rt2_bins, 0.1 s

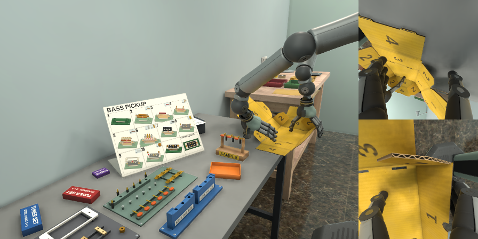R 369 -49 22, -8 -9 -99, -99 8 7, 126, tips 0 -76 143, 23 69 147, 0 69 146, -23 69 147. L 537 199 46, -22 -60 -77, 97 -3 -25, 126, tips 0 75 145, 23 -74 147, 0 -74 147, -23 -74 147. Base. Camera 180 1351 516, 56 -77 -31, -81 -58 -4

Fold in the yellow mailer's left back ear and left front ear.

0 128 128 128 128 128 128 31 128 130 128 128 128 128 128 128 128 128 128 128 128 128 128 128 128 128 0 128 128 128 128 128 128 128 128 128 128 128 128 128 128 128
